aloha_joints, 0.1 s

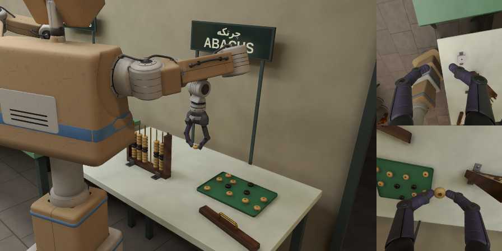R joints 102 43 -114 105 -72 3 72, 381 -314 189, 1 0 -100, 20 98 0, 22, tips 0 -18 146, 0 20 146. L joints 124 46 -121 114 -75 18 -52, 358 328 284, 0 0 -100, 89 -45 0, 39, tips 0 28 146, 0 -28 147. Torso joints 585. Base. Camera -742 -667 712, 88 31 -35, 34 -94 4
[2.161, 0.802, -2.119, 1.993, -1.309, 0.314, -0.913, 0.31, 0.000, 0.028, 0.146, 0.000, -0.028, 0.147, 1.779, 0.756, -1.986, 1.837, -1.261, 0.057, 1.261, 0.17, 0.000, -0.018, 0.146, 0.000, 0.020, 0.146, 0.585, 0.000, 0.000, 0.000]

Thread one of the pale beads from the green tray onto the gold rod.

[2.159, 0.802, -2.119, 1.993, -1.307, 0.312, -0.914, 0.31, 0.000, 0.028, 0.146, 0.000, -0.028, 0.147, 1.871, 0.630, -2.023, 1.821, -1.244, 0.157, 1.206, 0.06, 0.000, -0.014, 0.144, 0.000, 0.015, 0.145, 0.586, 0.000, 0.000, 0.000]
